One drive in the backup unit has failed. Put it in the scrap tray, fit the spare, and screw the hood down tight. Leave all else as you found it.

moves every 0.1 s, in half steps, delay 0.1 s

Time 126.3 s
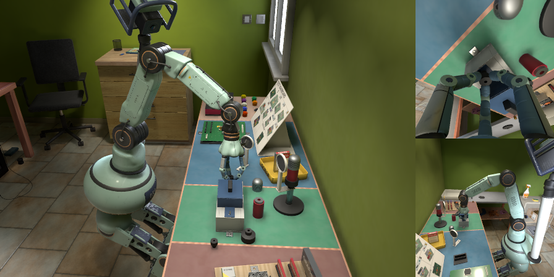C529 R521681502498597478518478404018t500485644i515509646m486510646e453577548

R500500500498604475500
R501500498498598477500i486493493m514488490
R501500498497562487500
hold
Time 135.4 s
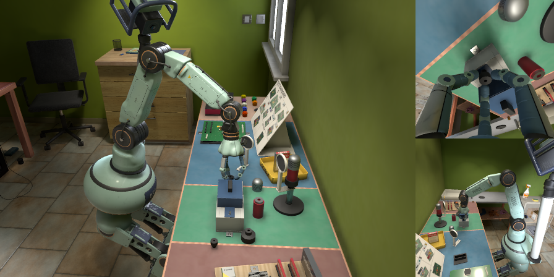C529 R521681502498597477535479409025t500480646i518511647m483510647e453577548

R500500500499562486500t500504498i493496496m507496496
R500500500498594477500t500509495i486492492m513491492
R500500500499606473500t500512494i482492491m516489491
R499498502499602476500i481495491m514487491
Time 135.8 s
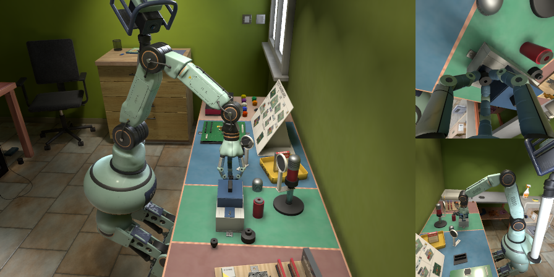C529 R521682502497597476492476403019t500483645i517506646m486511646e453577548

R500498500500566484500t500512494i477498489m514484490
Rt500514493i473498487m513481489
Rt500516492i471498485m514479487
Ri470499485m514478487
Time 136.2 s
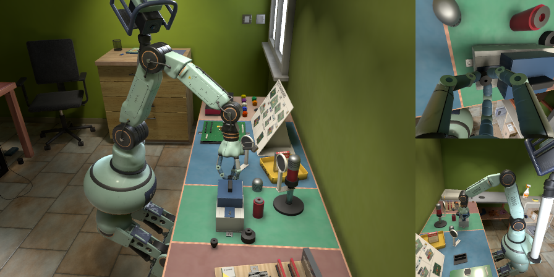C529 R521682502498597477445480419018t500484645i518503646m490513645e453577548

Rm513478487
Ri470500485m513477487
R500496500
hold
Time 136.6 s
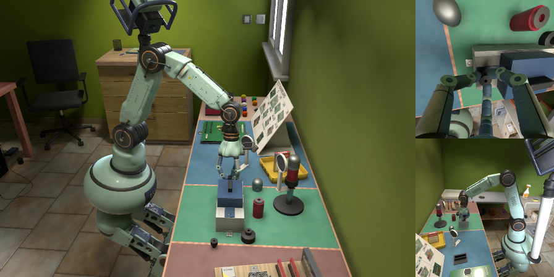C529 R521682502498597477445480419017t500484645i518504646m489512645e453577548

Rt501516492i470500484m513477486
hold
hold
R499496502t501516491i470499484m514476486
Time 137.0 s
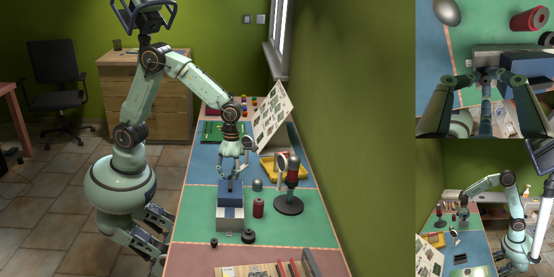C529 R521682502498597477445480419017t500484645i516506646m488511645e453577548

hold
hold
hold
hold
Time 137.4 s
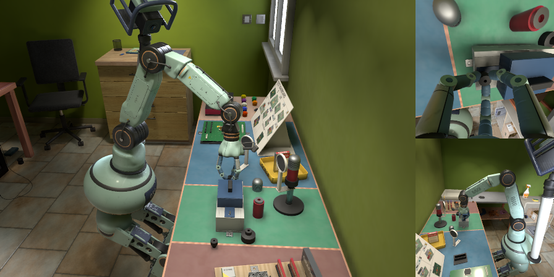C529 R521682502498597477445480419017t500484645i516507646m487510645e453577548

hold
Rt501516492i471498484m514476486
hold
R499496502499496502500t501511495i480496490m511485492
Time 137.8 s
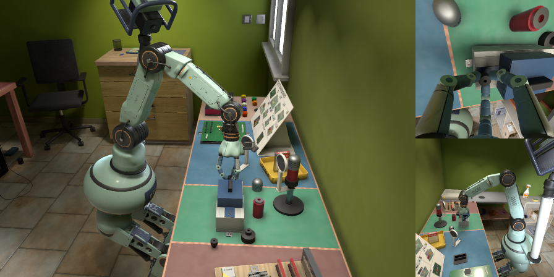C529 R521682502498597477445480419017t500484645i515508646m487509646e453577548

R499496502499476504500t500503499i495499499m503496499
R499488502501462508500t500499500i502500500m499501500
R499464502501470508500t500497500i503502500m498502500
R498436496501472506500t500494499i505503499m494504499
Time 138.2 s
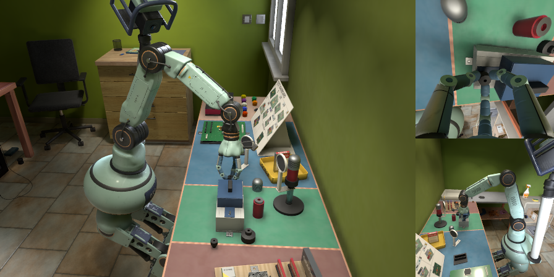C529 R521681502498597477459478411020t500482646i517508647m485509647e453577548

R496420483505454509500t500488500i510506500m489506500
R490426461509432515500i508506500
R486456426510420516500t500494501m493503501
R480486401509416515500
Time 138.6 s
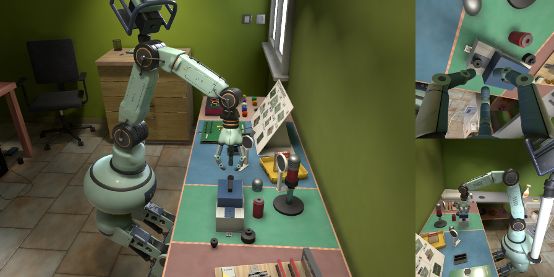C529 R520666498498598480494480402040t500471646i524513646m477515646e448575549

R478502391507418514500i501501500
R479504390505420512500m499500500
R479504390507422511500
R478506389508424509500
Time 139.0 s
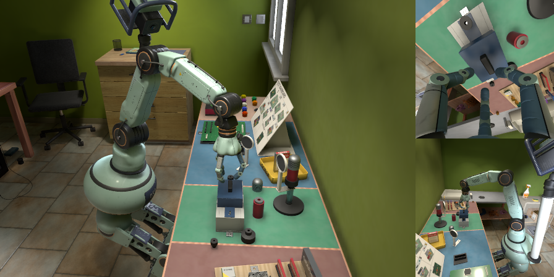C529 R516664476499599486552489416045t500469647i526515646m474516647e453578540

R476506390506424508500
R478512391505420507500
R477528399505414507500
R476552413506410505500
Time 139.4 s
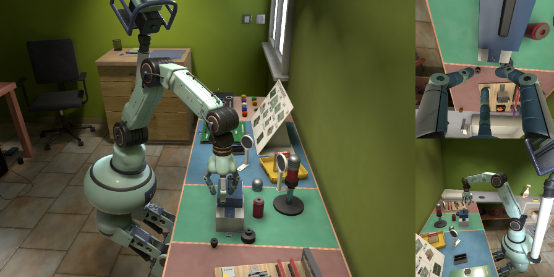C529 R511666452500600492591497458046t500469647i527515646m473516647e458586525

R477578440507412504500
R478594464506416502500
R482594480504426501500
R486578489504442501500
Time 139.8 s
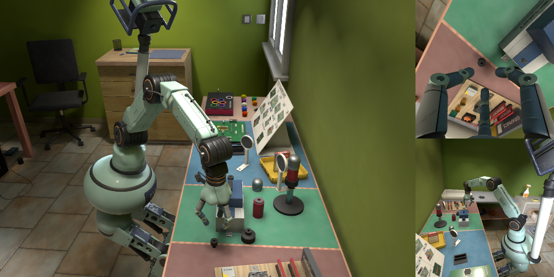C529 R506681439500600499598500521046t500469647i527515646m473516647e461596511

R491544495502470501500
R497512500500492500500
hold
R500500500
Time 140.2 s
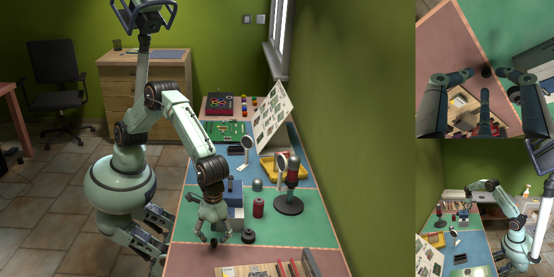C529 R503692437500600501589500546046t500469647i527515646m473516647e462599507

hold
hold
R500500500
R501502498
hold
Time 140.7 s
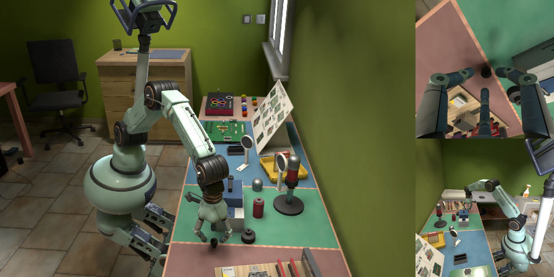C529 R503692437500600501589500546046t500469647i527515646m473516647e462599508

hold
hold
R502518504t500508500i493496500m507496500
R503534505t500512500i490494500m510494500
R503534503t500512500i490494500m510494500
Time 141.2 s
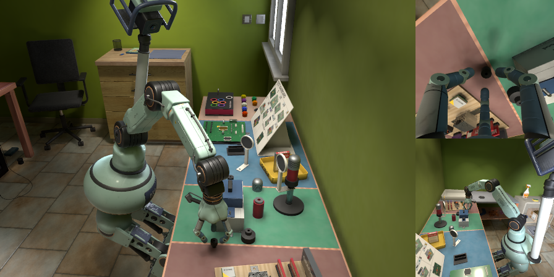C529 R504694437500600501589500546042t500471647i525515646m474515647e462600507

R500522500t500502499i498499499m502498499
Rt500507497i491495496m509495496
R500502500t500502499i498499499m502499499
R500500500t500508498i491495497m509495497
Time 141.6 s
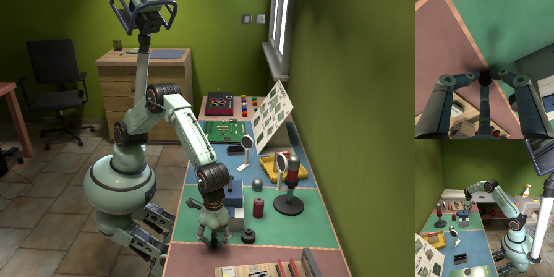C529 R504699438500600501589500546022t500482646i517510645m483509646e463601506

Rt500512495i485491492m516491492
Rt500515493i481489489m519489489
R500496500i482490490
R500480500i483491490
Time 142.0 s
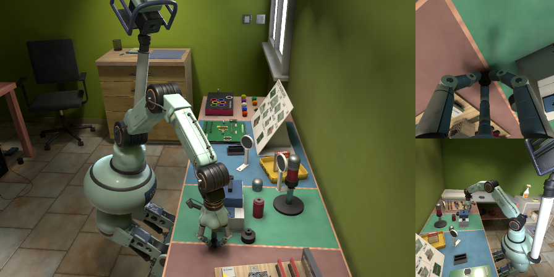C529 R504699438500600501589500546017t500484645i514508645m485509646e463601506

R500458500500494500500
R500432500500468500500
R502414501500440500500
R505410507500418500500
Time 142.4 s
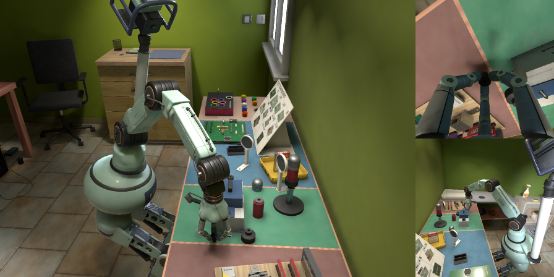C529 R504690438500600501584500555017t500484645i514508645m485509646e462599508

R510420516500408500500
R523444535500402500500
R538470555500402500500
R548490568500402500500
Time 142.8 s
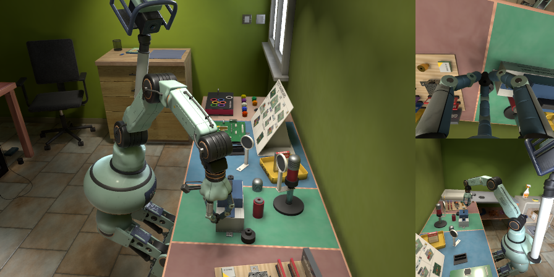C529 R507674441500600501533499594017t500484645i514508645m485509646e460594513

R550502572500406500500
R538516557500432500500
R525526536500460500500
R513522516501482498500
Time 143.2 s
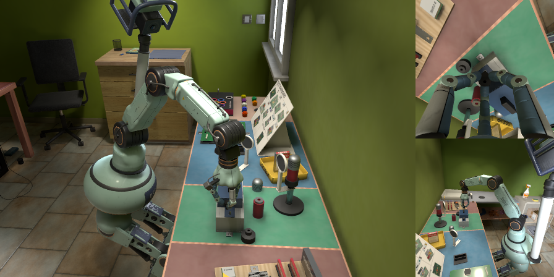C529 R516674455499600500469500595017t500484645i514508645m485509646e462591521

hold
R500500500
hold
hold
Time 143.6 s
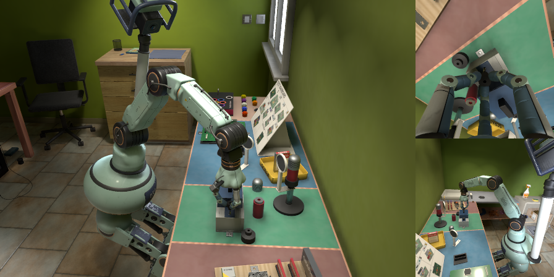C529 R518676457500600501462499592017t500484645i514508645m485509646e463591521

R498506499i483492490
R498512496
R500514497499506502500
R500512500499512502500
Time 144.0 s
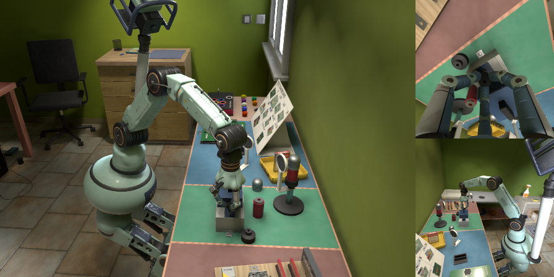C529 R518678457500600501463499593017t500484645i514508645m485509646e463591521

R499512502500518500500
R500512500500522500500
R500510500500524500500
R500508500500530500500
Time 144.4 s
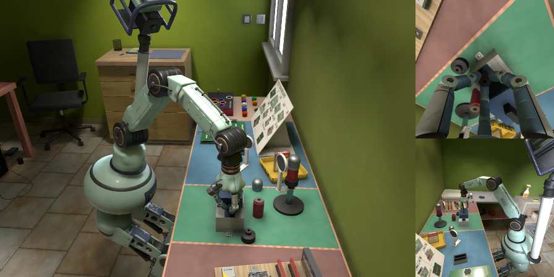C529 R518681457499600500476500597017t500484645i514508645m485508646e464592520

R499504502500544500500
R500504503500552500500
R502504501500536500500
hold
